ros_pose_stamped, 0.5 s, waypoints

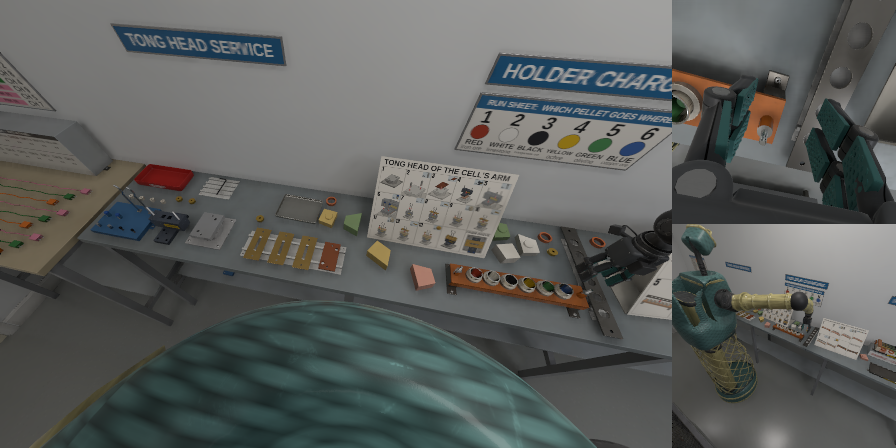R 595 -657 965, -3 -1 -100, 2 -100 1, 57. Base. Camera 122 14 1637, 57 14 -81, 23 -97 0
pose: {position: {x: 0.5946, y: -0.6571, z: 0.9651}, orientation: {x: 1.000, y: 0.011, z: -0.013, w: 0.004}}
gripper: {position: 0.0572}
base: {forward: 0.0000, left: 0.0000, turn_left: 0.000}

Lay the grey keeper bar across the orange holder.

pose: {position: {x: 0.6560, y: -0.7215, z: 0.9344}, orientation: {x: 1.000, y: 0.016, z: -0.008, w: 0.003}}
gripper: {position: 0.0630}
